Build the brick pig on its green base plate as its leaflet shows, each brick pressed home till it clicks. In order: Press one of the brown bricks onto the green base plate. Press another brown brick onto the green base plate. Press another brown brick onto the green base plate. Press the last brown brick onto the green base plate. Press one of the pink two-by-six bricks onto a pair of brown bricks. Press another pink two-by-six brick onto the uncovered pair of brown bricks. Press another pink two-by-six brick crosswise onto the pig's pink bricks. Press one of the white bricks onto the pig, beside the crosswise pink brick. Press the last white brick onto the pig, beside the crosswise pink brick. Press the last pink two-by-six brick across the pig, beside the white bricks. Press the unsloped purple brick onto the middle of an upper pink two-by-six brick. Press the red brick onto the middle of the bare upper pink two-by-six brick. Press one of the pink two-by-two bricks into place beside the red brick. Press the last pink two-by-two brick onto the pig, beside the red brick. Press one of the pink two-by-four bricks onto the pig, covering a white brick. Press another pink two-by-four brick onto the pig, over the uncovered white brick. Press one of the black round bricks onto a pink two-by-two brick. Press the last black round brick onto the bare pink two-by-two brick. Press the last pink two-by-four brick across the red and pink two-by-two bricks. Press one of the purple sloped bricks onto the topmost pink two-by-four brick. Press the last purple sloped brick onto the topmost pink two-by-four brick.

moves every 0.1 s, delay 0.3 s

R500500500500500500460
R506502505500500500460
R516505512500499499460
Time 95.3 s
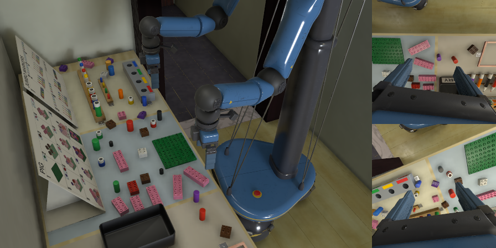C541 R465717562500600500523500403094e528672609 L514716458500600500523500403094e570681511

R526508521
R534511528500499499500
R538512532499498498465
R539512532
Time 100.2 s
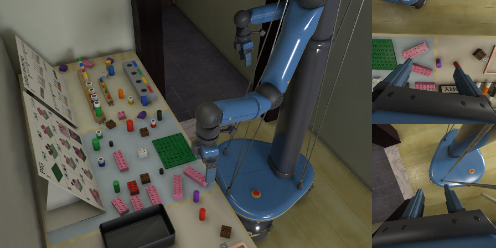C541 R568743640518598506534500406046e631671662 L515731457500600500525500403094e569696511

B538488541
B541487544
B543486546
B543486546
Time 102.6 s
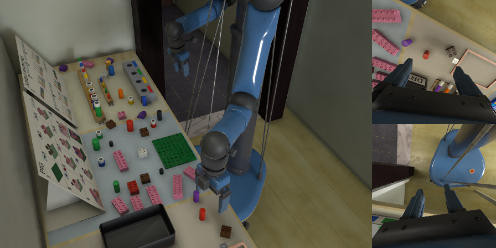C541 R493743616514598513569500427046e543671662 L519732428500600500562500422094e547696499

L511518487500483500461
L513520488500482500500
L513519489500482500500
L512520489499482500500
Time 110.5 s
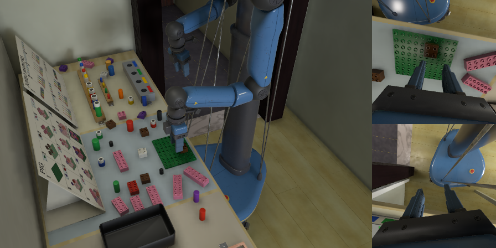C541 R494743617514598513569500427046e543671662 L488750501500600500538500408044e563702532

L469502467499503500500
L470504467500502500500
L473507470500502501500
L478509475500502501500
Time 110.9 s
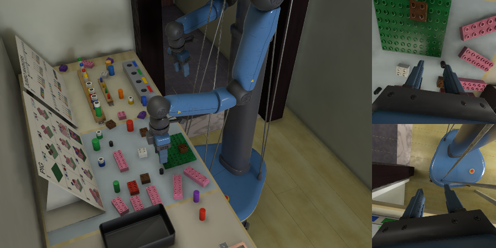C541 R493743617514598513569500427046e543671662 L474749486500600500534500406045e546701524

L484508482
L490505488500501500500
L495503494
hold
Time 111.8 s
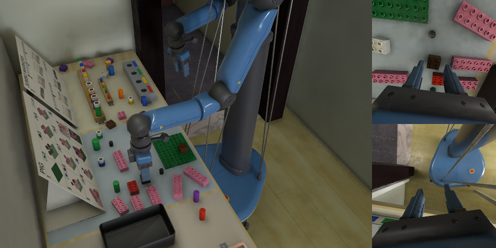C541 R494743617514598513569500427046e543671662 L462753471500600501531501405045e530696513

L500510500500500500460
L500505500500500500460
L500502500500500500469
hold
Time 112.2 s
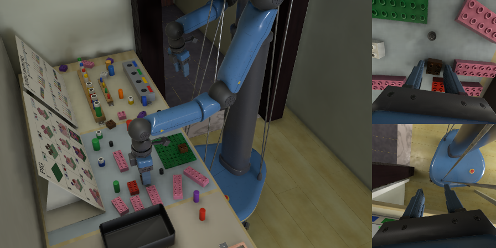C541 R493743617514598513569500427046e543671662 L462759471500600500531500405042e530696513

hold
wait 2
L500492500
L501482503
L506477518500498500500
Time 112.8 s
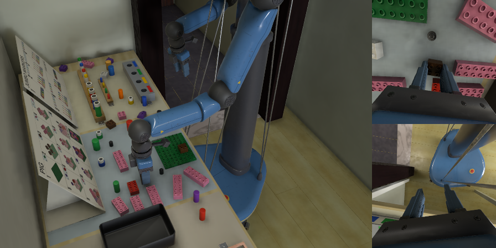C541 R494743617514598513569500427046e543671662 L462760471500600500531500405030e530696513

L513479534500497500500
L520484542500497501500
L525490543500497500500
L527499539500497499500
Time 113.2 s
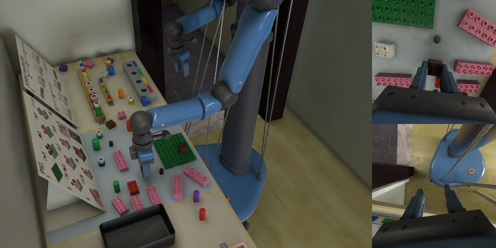C541 R493743616514598513569500427046e543671662 L463753476500600500533500405030e532697515

L526506533500497499500
L522510525501498500500
L517510519501499500500
L512508513
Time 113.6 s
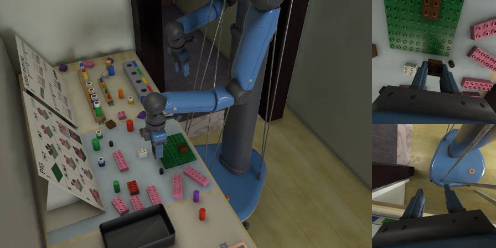C541 R494743617514598513569500427046e543671662 L474750494500600499537499407030e545701525

L507505507500499500500
L503502503
hold
hold
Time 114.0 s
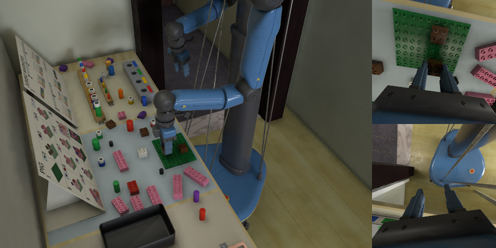C541 R494743617514598513569500427046e543671662 L480754502500600499538499408030e555702529

hold
L500504500501500499500
L500508500
L500507500
L500505500
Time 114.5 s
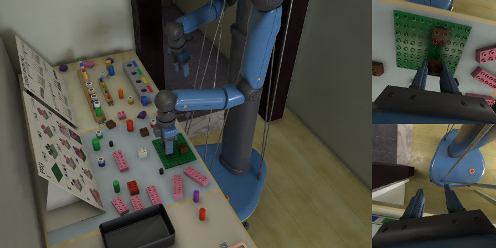C541 R493743616514598513569500427046e543671662 L481754502500600499539500408030e556702530

L500505500
L500505500
L500506500
L500509500
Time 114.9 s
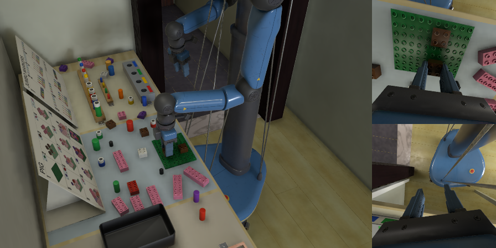C541 R493743617514598513569500427046e543671662 L481757502500600500539500408030e555702529

L500511500
L500512500
hold
hold
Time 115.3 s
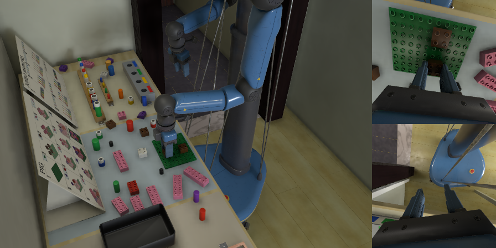C541 R494743617514598513569500427046e543671662 L481758502500600500539500408030e555702529

hold
L500507500500500499510
L500502500500500499508
L500501500
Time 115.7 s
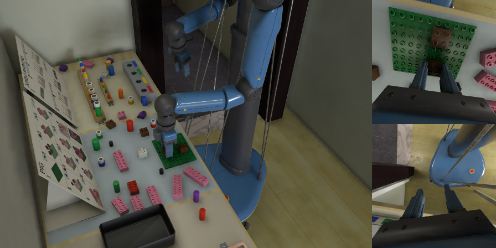C541 R494743617514598513569500427046e543671662 L481758502500600500539500408030e555702529

hold
L501501500500500500500
L501497500
L500487500
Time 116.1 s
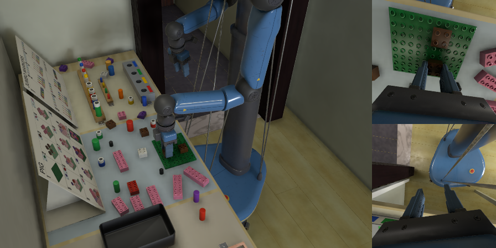C541 R493743616514598513569500427046e543671662 L481758502501600500539500408035e555703529

L497477501500501500507
L484477508500507500500
L471483516501514500500
L464487521501518499500
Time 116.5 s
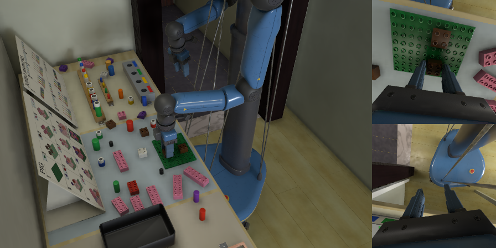C541 R494743617514598513569500427046e543671662 L481756502500600500539500408038e555702529

L464490521500518500500
L465492521500518500500
L465494521501518500500
L466495521501517500500
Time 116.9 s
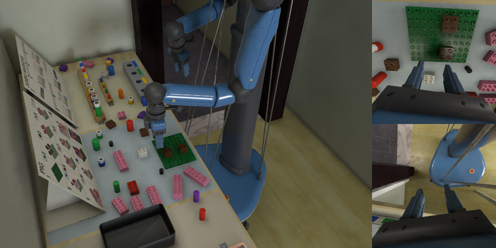C541 R494743617514598513569500427046e543671662 L470748508501600501522500402045e546701527

L466495521501517500500
L466496521501518500500
L467497522500518500500
L468498522500517501500
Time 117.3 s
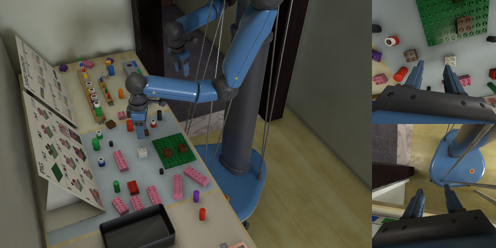C541 R494743617514598513569500427046e543671662 L454745517501600501495501400045e532698527

L469499522501517501500
L471502522501518501500
L473506522500518501500
L475510523499518501500
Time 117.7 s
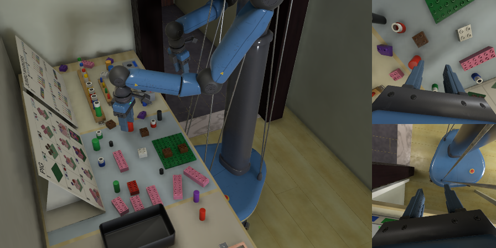C541 R493743617514598513569500427046e543671662 L439744526502600501469501405045e518693529

L477512522500517501500
L481513520500515501500
L485513517500513501500
L490511513500510501500
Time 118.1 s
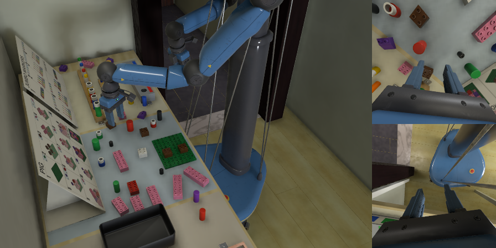C541 R493743617514598513569500427046e543671662 L427747535501600500444501417045e506685533

L494507509500507501500
L498503504
hold
L500500500500500500500
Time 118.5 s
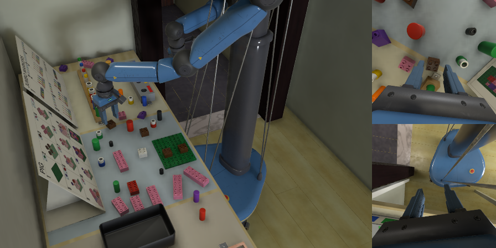C541 R493743617514598513569500427046e543671662 L420752543501600500428500430045e498678536

hold
hold
L500510500
L500519500500500500460
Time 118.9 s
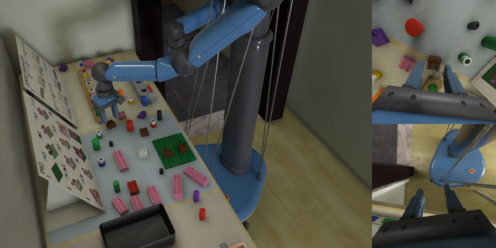C541 R494743617514598513569500427046e543671662 L420753544500600500426500432045e497678537

L500517500500500500460
L499510500500500501460
hold
L501501500500500500466
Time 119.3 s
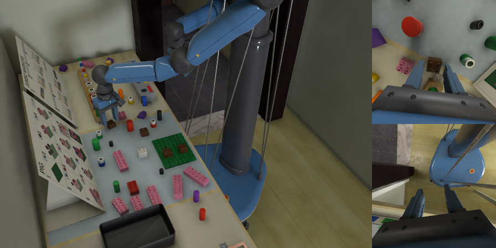C541 R494743617514598513569500427046e543671662 L419758544501600500426500432045e495676537

hold
hold
hold
hold
